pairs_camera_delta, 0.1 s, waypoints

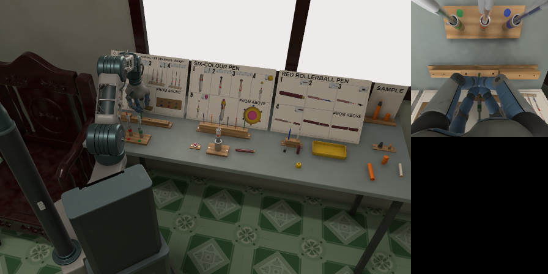R -327 -140 1777, 1 73 68, -52 -58 63, 0, tips 0 -10 157, 8 0 157, 0 9 158, -10 0 157. Base. Camera 1181, -1 -74 -68

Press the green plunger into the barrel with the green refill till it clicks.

position x=+0 y=-32 z=-32 rotation rx=-0.2 ry=+0.3 rz=+0.2 thumb thumb_x=+0 thumb_y=+14 thumb_z=-8 index index_x=-21 index_y=+0 index_z=-14 middle middle_x=+0 middle_y=-24 middle_z=-15 ring ring_x=+22 ring_y=+0 ring_z=-14 | base forward=+0 left=+0 turn_left=+0.0
